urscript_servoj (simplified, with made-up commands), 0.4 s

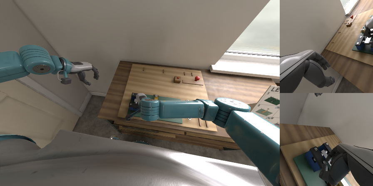R joints 60 13 -94 115 16 -90 81, 360 46 76, 0 0 -100, 94 33 0, 5, tips 18 32 106, 18 62 108, 6 43 74. L joints 100 88 -105 131 63 -48 33, 411 320 199, 0 0 -100, -94 34 0, 33, tips 15 -23 124, 23 -70 126, 7 -71 126. Torso joints 327. Base. Camera 130 11 588, 53 9 -85, 17 -99 0
right: servoj([1.0460, 0.2236, -1.6347, 2.0081, 0.2790, -1.5630, 1.4189])
right: rq_move(241)
right: set_thumb([0.018, 0.032, 0.106])
right: set_index([0.018, 0.062, 0.108])
right: set_middle([0.006, 0.043, 0.074])
left: servoj([1.7445, 1.5293, -1.8370, 2.2891, 1.0975, -0.8409, 0.5756])
left: rq_move(167)
left: set_thumb([0.015, -0.023, 0.124])
left: set_index([0.023, -0.070, 0.126])
left: set_middle([0.007, -0.071, 0.126])
set_torso([0.327])
set_base([0.000, 0.000, 0.0000])

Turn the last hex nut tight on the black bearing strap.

right: servoj([1.1084, 0.2797, -1.6609, 2.0045, 0.3685, -1.3427, 1.2300])
right: rq_move(242)
right: set_thumb([0.018, 0.032, 0.107])
right: set_index([0.018, 0.061, 0.108])
right: set_middle([0.006, 0.044, 0.074])
left: servoj([1.7433, 1.5288, -1.8381, 2.2878, 1.0964, -0.8392, 0.5756])
left: set_thumb([0.015, -0.022, 0.124])
set_base([0.000, 0.000, 0.0001])
